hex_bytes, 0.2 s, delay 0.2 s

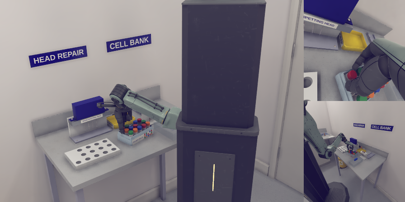R -174 752 1412, 1 100 -1, 3 1 100, 20, tips 19 29 149, 20 83 150, 8 53 84, -13 49 76. Base. Camera 821, -1 40 92, 100 4 0

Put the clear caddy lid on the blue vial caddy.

7F87F87A1800800800D318008008008008008008007FD812800800800800800800
